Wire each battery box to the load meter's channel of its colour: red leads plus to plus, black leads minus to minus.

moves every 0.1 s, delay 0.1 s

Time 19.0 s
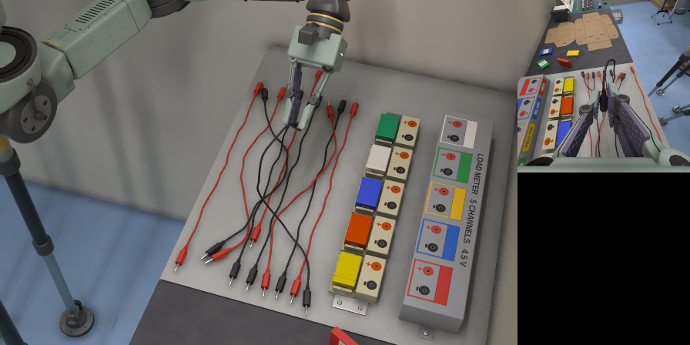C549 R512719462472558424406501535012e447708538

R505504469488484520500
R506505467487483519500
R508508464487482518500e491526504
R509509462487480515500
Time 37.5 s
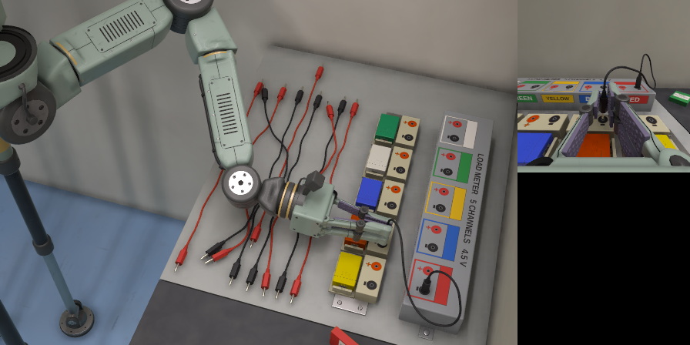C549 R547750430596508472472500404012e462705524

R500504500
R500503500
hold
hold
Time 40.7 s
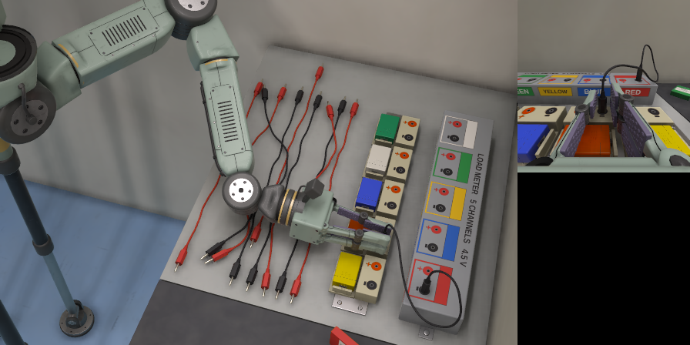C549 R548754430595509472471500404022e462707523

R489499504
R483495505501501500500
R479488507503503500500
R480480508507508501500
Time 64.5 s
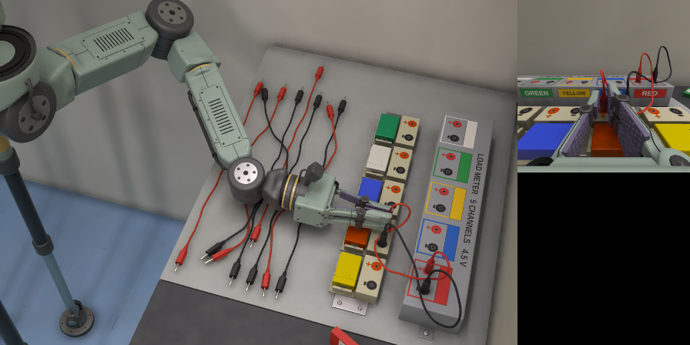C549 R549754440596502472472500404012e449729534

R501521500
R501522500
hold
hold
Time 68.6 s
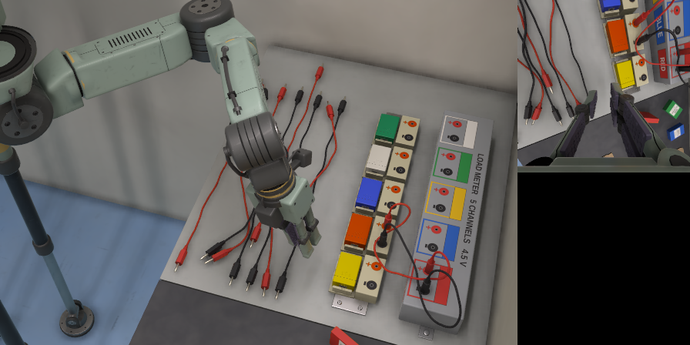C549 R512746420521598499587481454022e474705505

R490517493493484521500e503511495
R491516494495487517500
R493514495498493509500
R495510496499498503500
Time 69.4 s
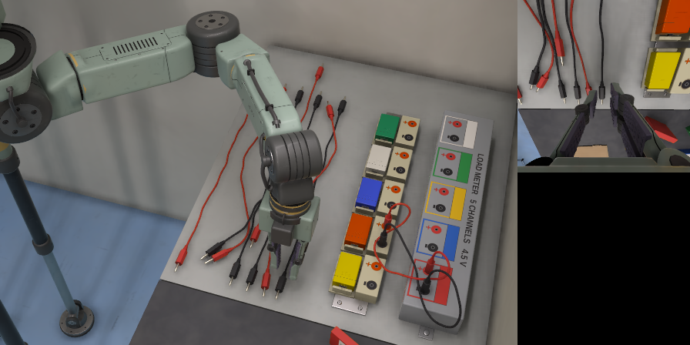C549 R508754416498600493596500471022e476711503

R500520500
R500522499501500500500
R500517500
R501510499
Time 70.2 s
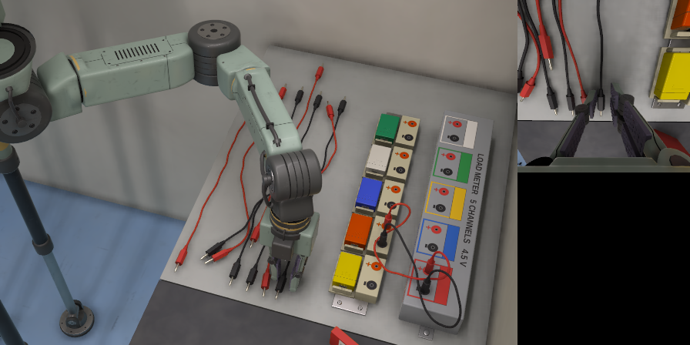C549 R508763416498600495596501471022e476716502

hold
hold
R500501500500500500488
hold
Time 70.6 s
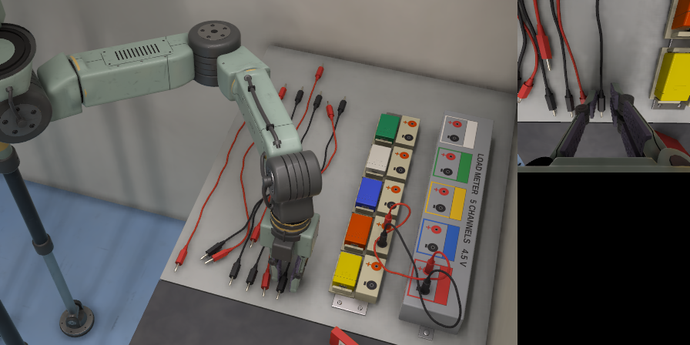C549 R508764416498600495596500471021e476716502

hold
hold
hold
hold
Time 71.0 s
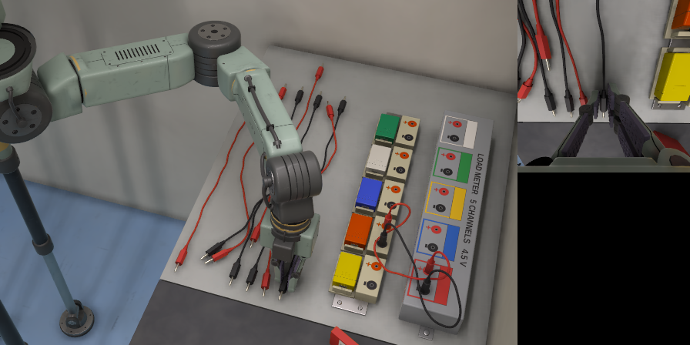C549 R508764416498600495596500471012e476716502

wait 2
R498494497
R497487495
R495479491e503486493
R494475487e505482490
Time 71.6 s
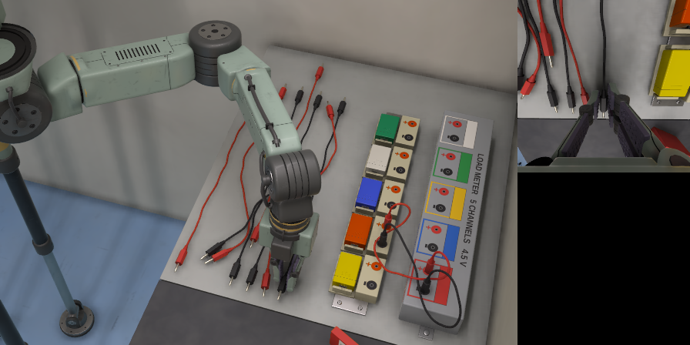C549 R507760415498600495596500471012e477713500

R493476482
R493480479
R493484479
R494491481
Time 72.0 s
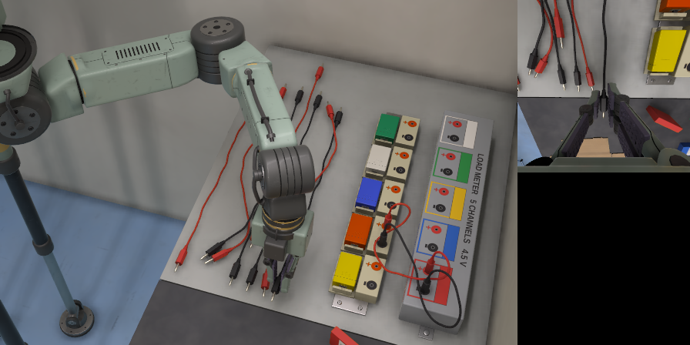C549 R504751407498600495596500471012e479708493

R496496488
hold
hold
hold
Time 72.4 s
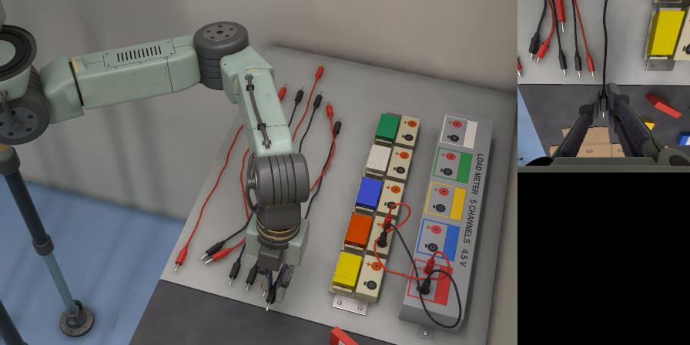C549 R503749403498600495596500471012e480707491

hold
hold
R500501500
hold
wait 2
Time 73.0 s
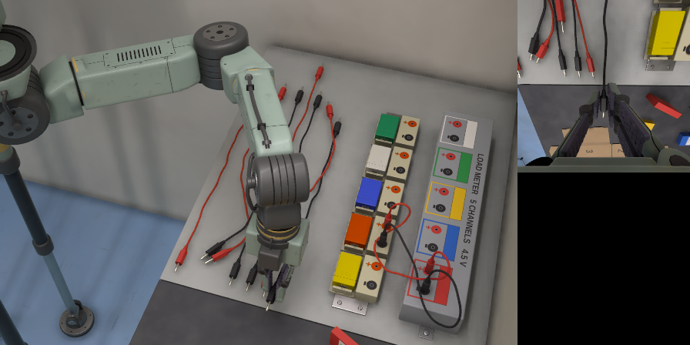C549 R503749403498600495596500471012e480708491

R503499507501501498500
R507497516503501495500
R512494525507501490500e495480513
R516492531511502485500e491461517
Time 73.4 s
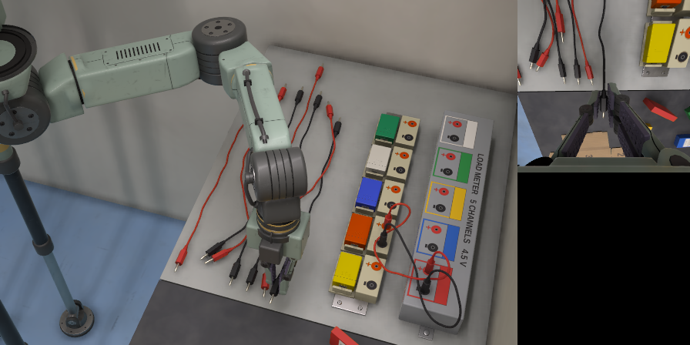C549 R506748409506600500595495470012e479704494

R520491537513504480500e488458519
R522491542514504478500
R524490543514504477500
R525491543515505477500
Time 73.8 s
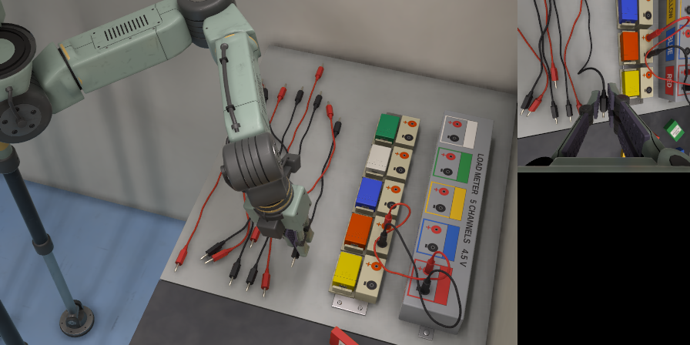C549 R515744426537591518588472461012e473690503

R526491544515506477500e483479522
R526491546514508477500e480486528
R526490547514509477500e478491531
R527491548515510478500e476491531
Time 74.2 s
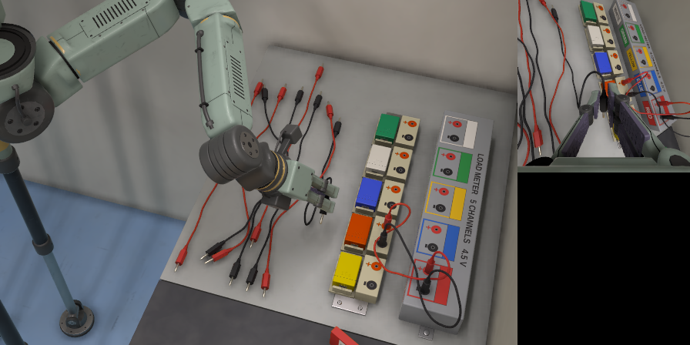C549 R526740445566569530570455445012e465684514

R527491550516511479500e472491532
R525490550516513481500e468497535
R523491551516514483500e463507541
R523490553517515484500e458511542
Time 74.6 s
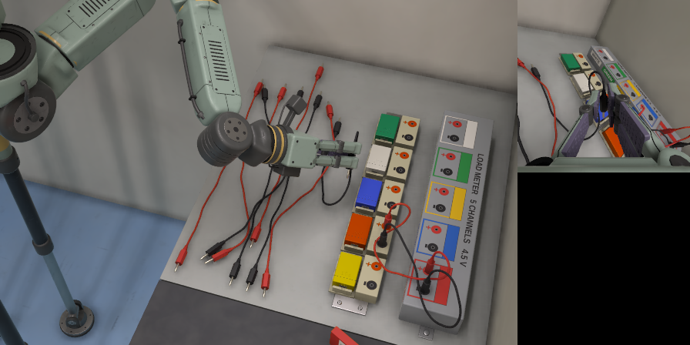C549 R536736467587540528545455423012e451683529

R521490553517516485500
R520490552518518486500
R523491550517520488500
R529494544516521490500
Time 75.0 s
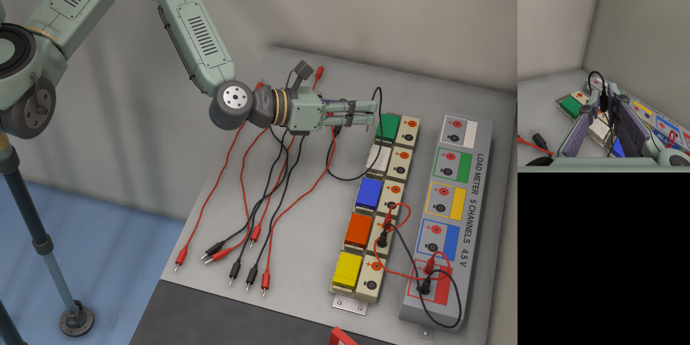C549 R545732489598516511515471405012e431684543

R539502526515522492500
R546509505515523494500
R550513491514522496500
R547513487512519497500
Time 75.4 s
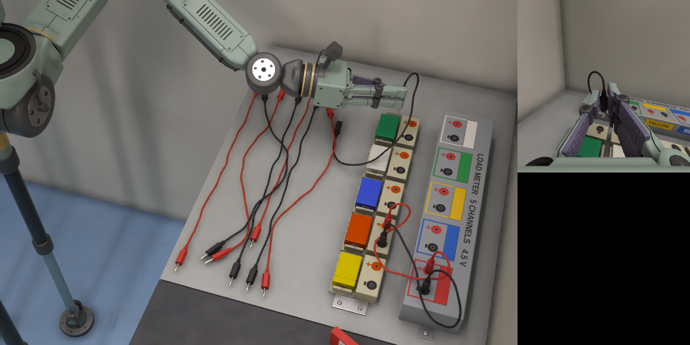C549 R563735494598508482482493402012e430696547

R544513487508512499500
R538511489
R532506489
R526505491499500500500
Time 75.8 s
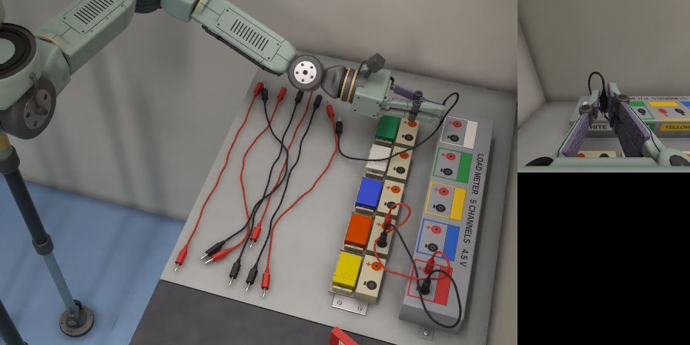C549 R579740489595509472471501404012e442708542

R520505494
R513506495
R507503498
R502501499
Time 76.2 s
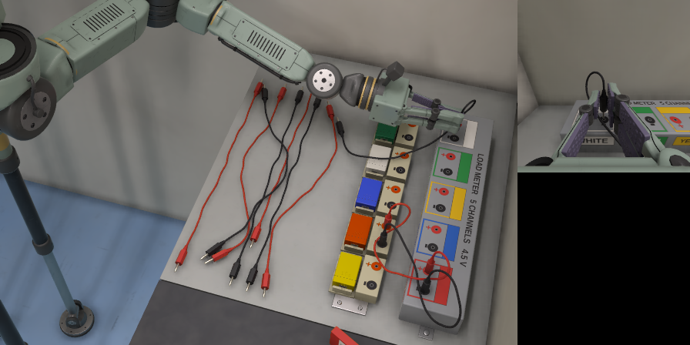C549 R586742487595509471471500404012e446712538

hold
hold
R501503500
R501506500
R501507500
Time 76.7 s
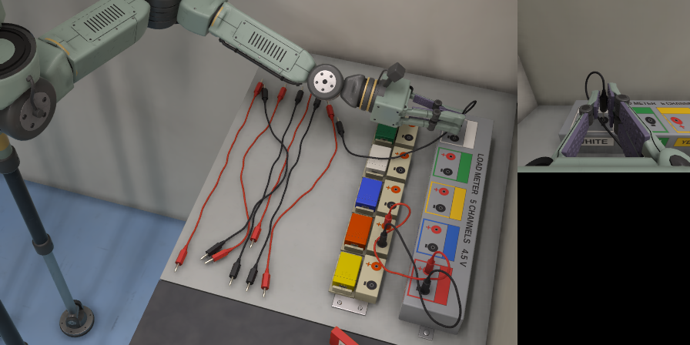C549 R586743487595509472471500404012e447713538

R500506500
R500505499
R500506500
R500503500
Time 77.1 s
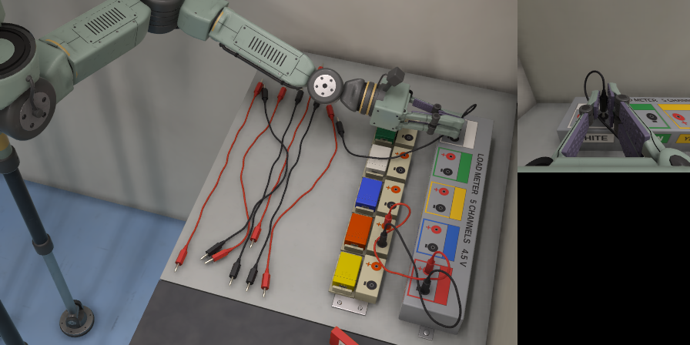C549 R586745487595509472472500404012e447716538

hold
R500502500500500500500
hold
hold
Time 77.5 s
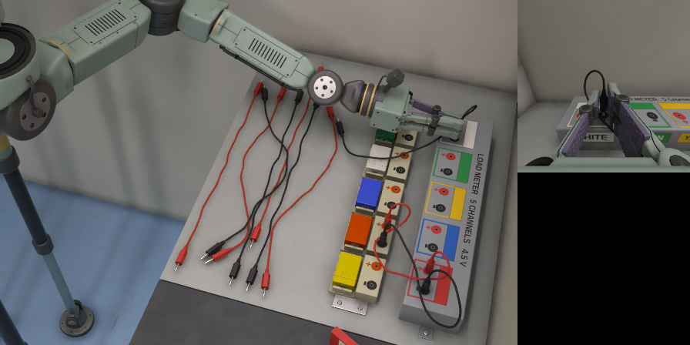C549 R586745487596508472472500404012e447716538

R500508500500500500494
R500513500500500500494
R501516501500500501494
R501517500
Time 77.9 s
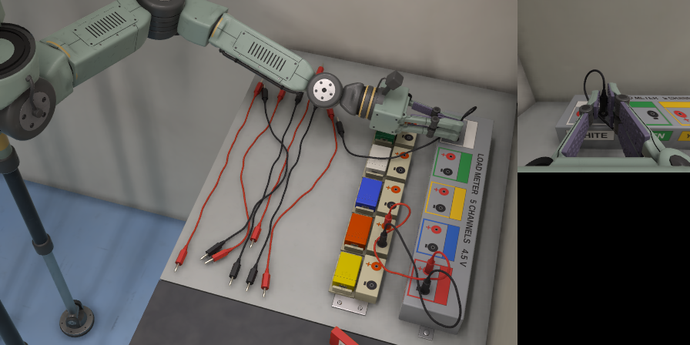C549 R586747487596507472472500404012e446720538

R501522500e501507498
R501525500
R501522500
hold
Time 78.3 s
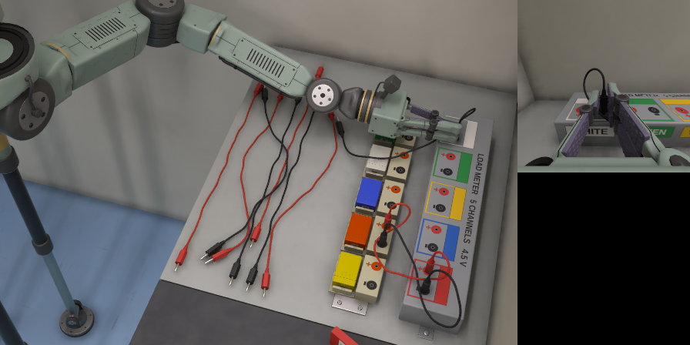C549 R586748487596505472472500404012e446725537

hold
R502513500
R502506500
R501502500
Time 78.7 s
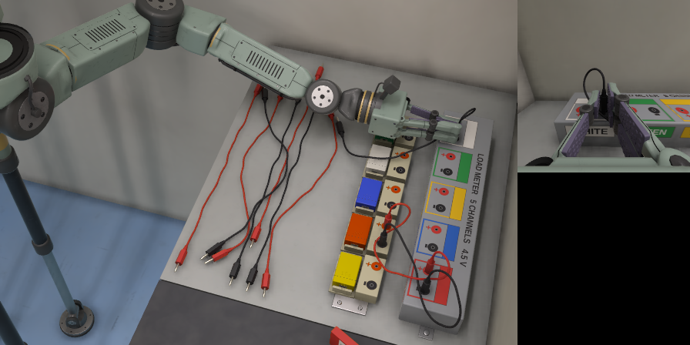C549 R586748487596505472472500404012e446722538

R501499500
R501498500
hold
hold
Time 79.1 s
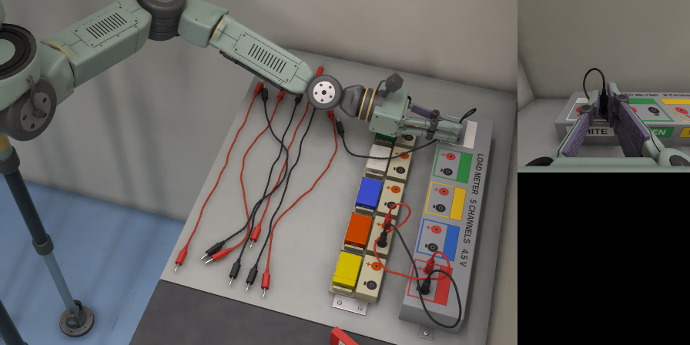C549 R586748487595508471471499404012e446719538

R501498500501500500510
hold
hold
hold
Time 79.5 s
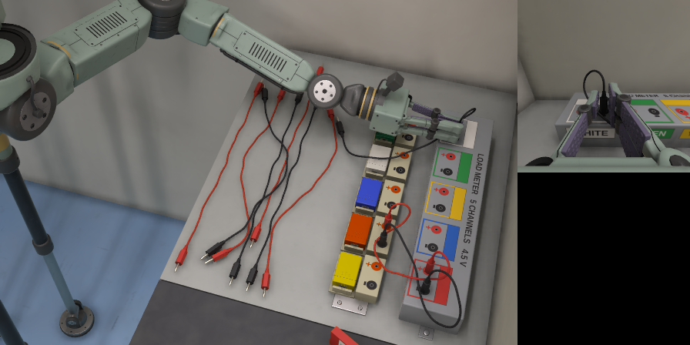C549 R586747487595509472471500404022e447718538

R496501501
R489499503
R482494506501501500500
R479486507503503502500
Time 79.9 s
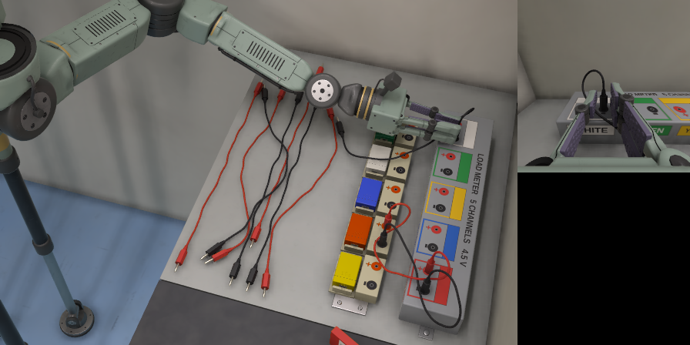C549 R583747488595509472471500404022e443716540

R480479506508507505500
R484472504513512508500
R485471502517516510500
R481472503518518511500
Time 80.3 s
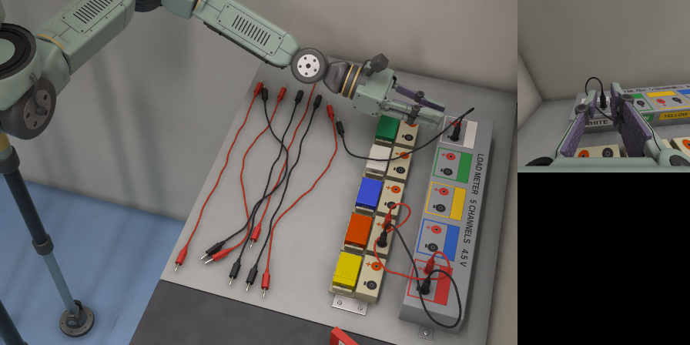C549 R575738490590521462459510409022e437700544

R475480504517517512500
R469489506517517513500
R466499507516517514500
R466506508516516515500
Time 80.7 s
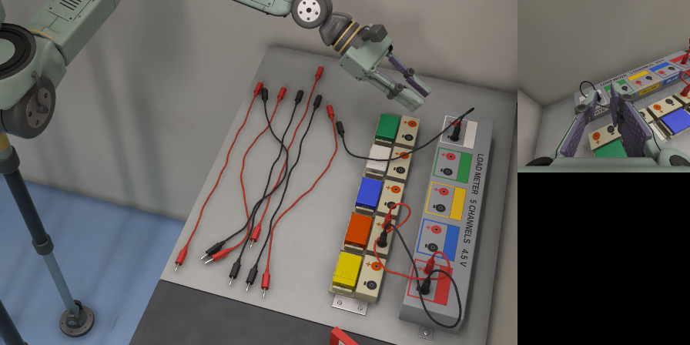C549 R563731492572548450435522427022e431691545

R469510509517515515500
R471513509517514516500
R474515509518513517500
R479517509519511516500
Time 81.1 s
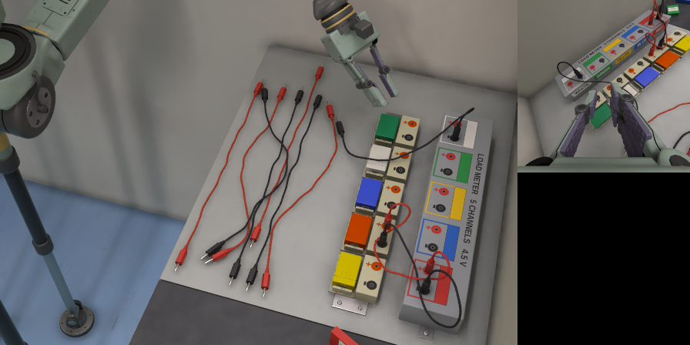C549 R550735496548574452417520448022e433682542

R483518508520510516500e521488483
R485520506521510516500e524499485
R488521505521510515500e526500483
R490520504521509514500e527501481
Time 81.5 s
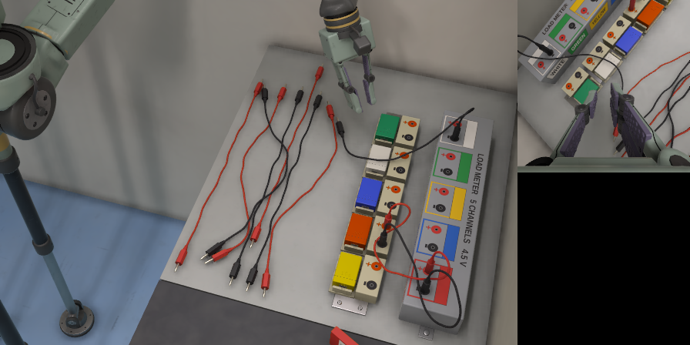C549 R542742499523593471407512466022e442679535

R491520503522509513500e528501478
R491520501522510512500e527500477
R491517501518508510500e521504483
R493513501510504505500e509508495
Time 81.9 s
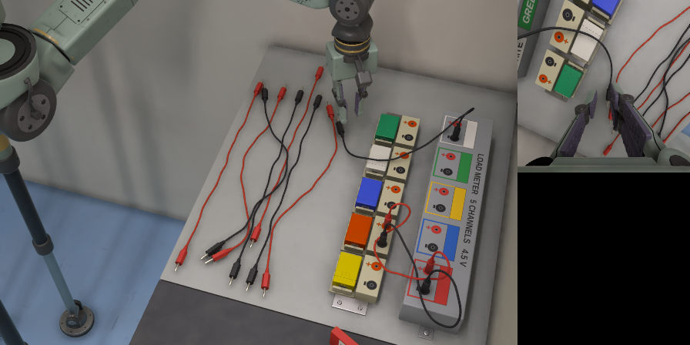C549 R538751500502600500402502482022e452680527

R495509502e501508503
hold
hold
R500501499
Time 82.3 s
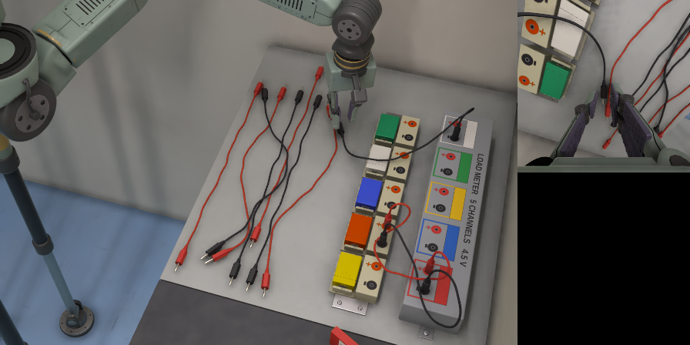C549 R536754501499600505401500484022e452682528

hold
R500505499499501500500
R500514499497502500500
R500519500496501500500
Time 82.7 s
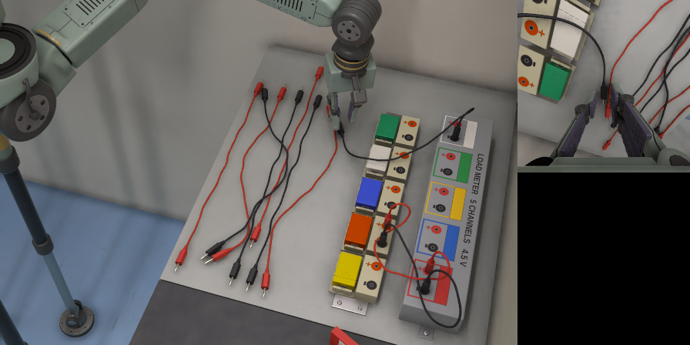C549 R536755501500600504401500485022e452683529

R500519500
R500514500
R500510499
R500506499
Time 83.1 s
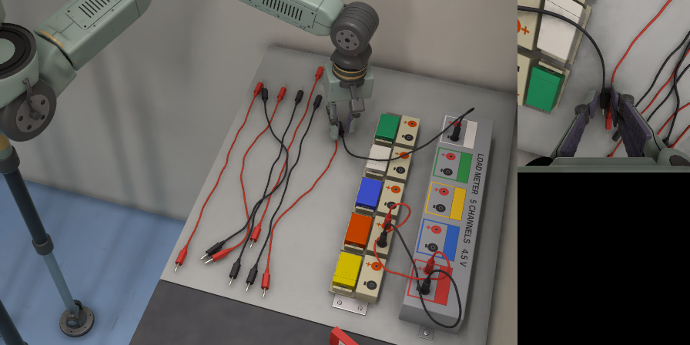C549 R536762501499600501401500485022e453687530

R500503500
R500502500
hold
hold
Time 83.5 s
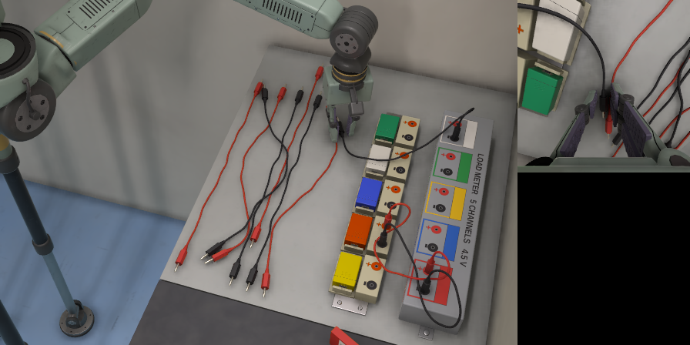C549 R536763501500600501401500485022e453687530

R500502500500500500488
hold
hold
hold
hold
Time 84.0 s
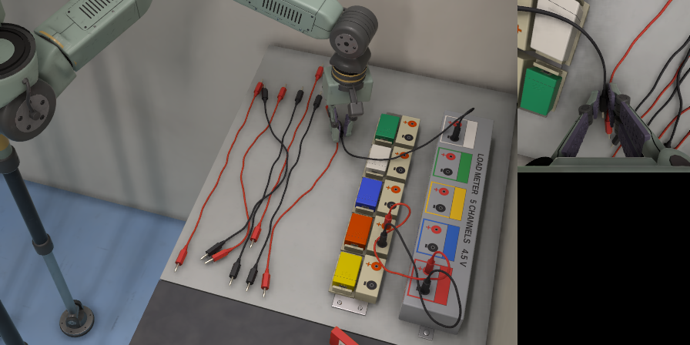C549 R536763501499600501401499485013e453687530

R501501500500500499500
R501501500500500499497
R502501500500500499497
R502501500500500500497
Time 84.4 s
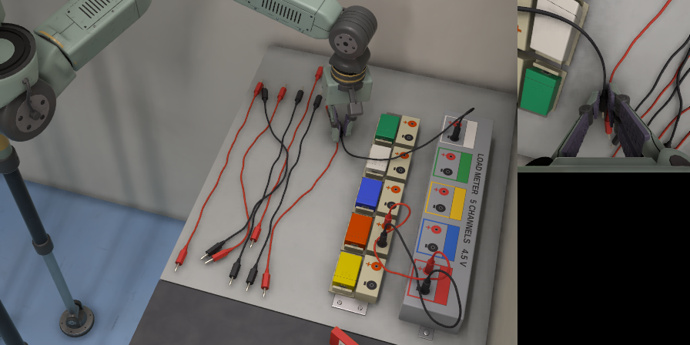C549 R536763501500600501401500486013e452687530

R501501500500500500506
hold
hold
hold
R501494499497499499500
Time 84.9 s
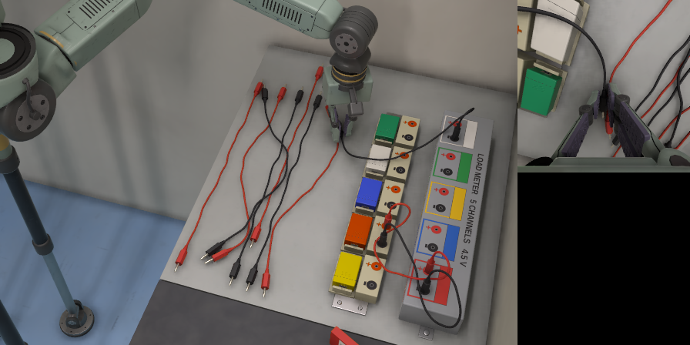C549 R536763501499600501401500486013e453687530

R501488498492499499500
R501483498484498498500
R500482498477496497500
R500482497474495496500
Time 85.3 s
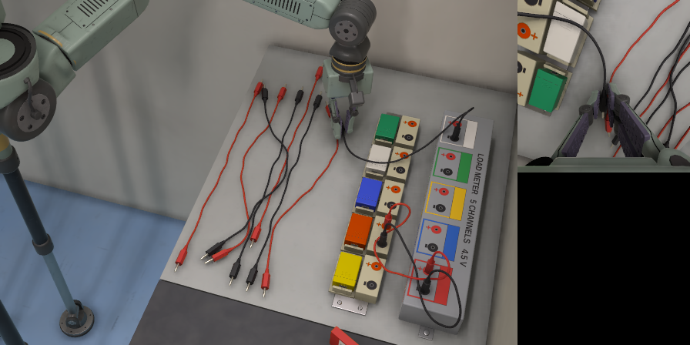C549 R537758500502599485401500483013e447691535

R499483495474495496500
R499483492474493495500
R499482490474491495500
R499482488475490495500
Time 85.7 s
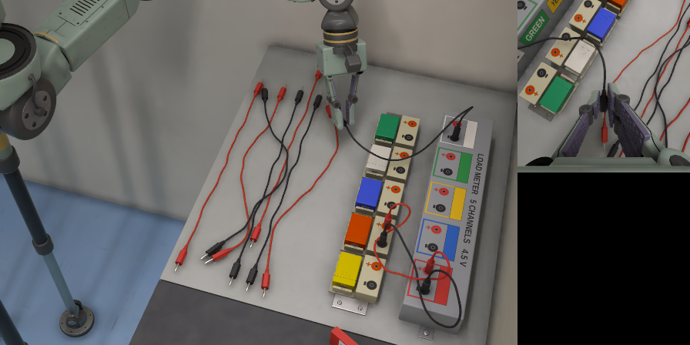C549 R536750497512586450403499474013e438701543

R499484486476488496500
R499485485477486497500
R499486484477485497500
R500487484478484498500e472525510
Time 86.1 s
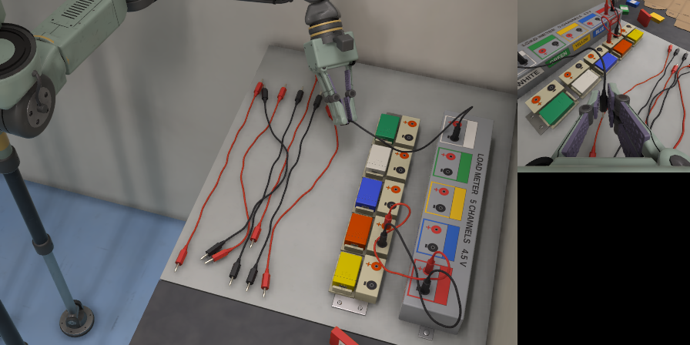C549 R536743491529563428410493458013e428713549

R500489484478483499500e473526508
R501490485479483499500
R501492485480482499500
R501494485481481499500
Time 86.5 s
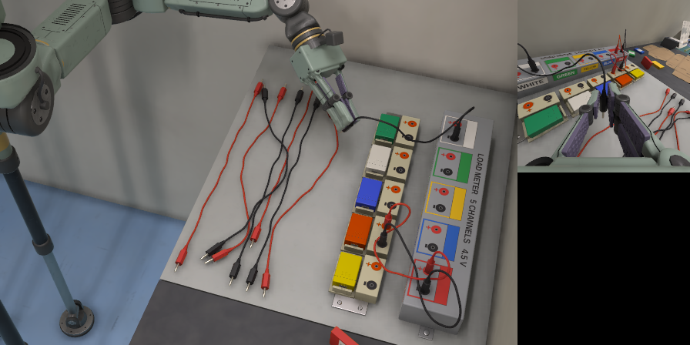C549 R536739484549538422422478441013e417724551

R503495485481480498500
R506497486483480496500
R510499487487479493500
R515504490495479489500
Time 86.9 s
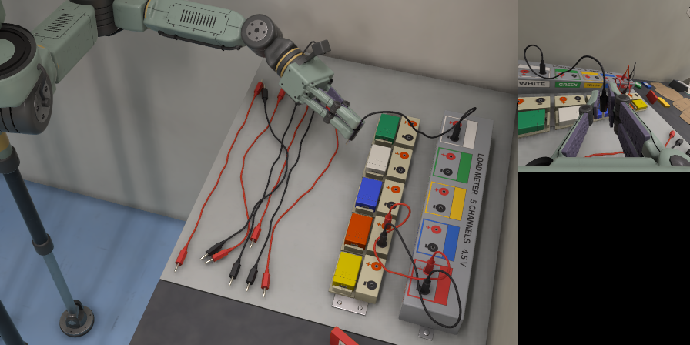C549 R538737478572516433440464428013e409730552

R519509493504480487500
R520513497512481487500e535435499
R519514500517482488500e544436491
R520513499518484490500e547450483
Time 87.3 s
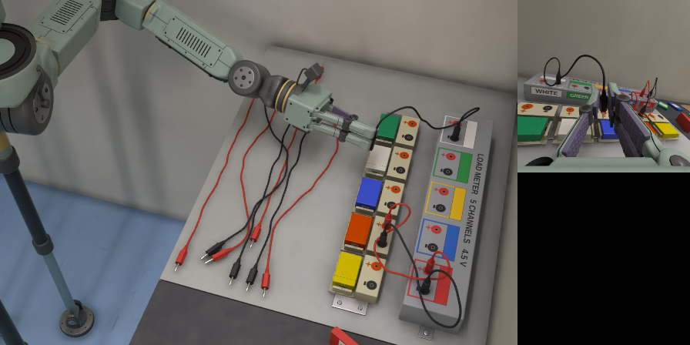C549 R546741475590505456458480412013e422709551

R521512497516487493500e544469480
R523510495509492497500
R522507493
R517507495501499500500
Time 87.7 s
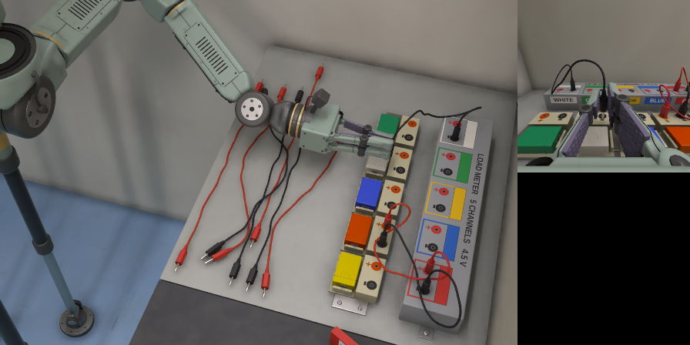C549 R555746474596504471471500404013e437703544

R511507496
R506505498
hold
hold
